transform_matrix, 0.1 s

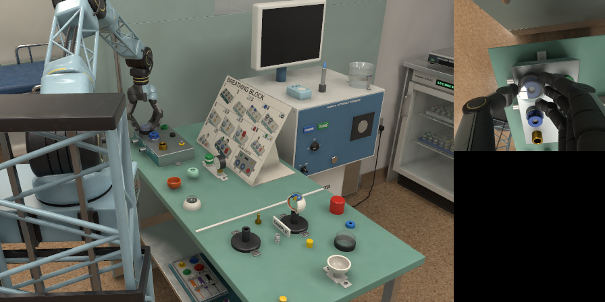R 889 -37 84, 0 0 -100, 31 -95 0, 48, tips 0 -33 175, 30 26 176, 0 39 179, -30 24 176. Base. Camera -779 -287 790, 89 -4 -45, -5 -100 0
matrix: 0.952 0.307 -0.002 0.889 0.307 -0.952 0.000 -0.037 -0.002 -0.001 -1.000 0.084; gripper: 0.048; thumb: 0.000 -0.033 0.175; index: 0.030 0.026 0.176; middle: 0.000 0.039 0.179; ring: -0.030 0.024 0.176
base: 0.000 0.000 0.000

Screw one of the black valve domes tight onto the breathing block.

matrix: 0.993 -0.115 0.009 0.894 -0.115 -0.993 0.008 -0.035 0.008 -0.009 -1.000 0.084; gripper: 0.033; thumb: 0.000 -0.017 0.171; index: 0.030 0.022 0.175; middle: 0.000 0.021 0.175; ring: -0.030 0.023 0.176
